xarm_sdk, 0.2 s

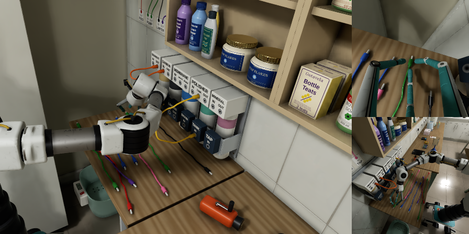R 642 171 46, 6 63 -78, 97 -23 -11, 29, tips 0 -22 199, 18 10 199, -18 10 199. Base. Camera 126 -899 780, 51 67 -54, 82 -57 8
arm.set_servo_cartesian([641.9, 170.5, 46.4, -171.9, -38.3, 71.9])
arm.set_gripper_position(141)
arm.move_thumb(0.0, -21.6, 199.1)
arm.move_index(17.7, 10.4, 199.5)
arm.move_middle(-18.0, 9.9, 199.1)
base.move(0.0, 0.0, 0.0)

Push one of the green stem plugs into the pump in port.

arm.set_servo_cartesian([647.7, 177.1, 32.4, -172.0, -38.2, 71.9])
arm.set_gripper_position(143)
arm.move_thumb(0.0, -20.7, 199.2)
arm.move_index(18.1, 10.5, 199.6)
arm.move_middle(-18.3, 10.1, 199.2)
base.move(0.1, -0.1, 0.0)
